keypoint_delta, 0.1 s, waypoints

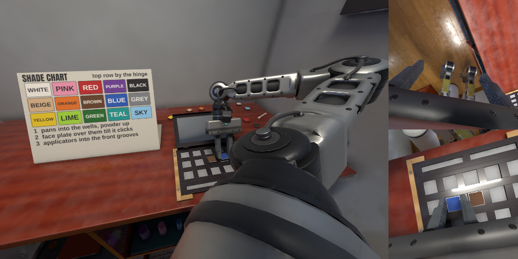R 104 323 320, 9 89 -46, -98 0 -18, 27. L -422 98 -16, 0 100 0, 50 0 87, 110. Base. Head -60 34. Camera 351, 0 57 82, 100 0 0

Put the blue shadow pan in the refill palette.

R500506500475499495528499505 B500500500 E501500
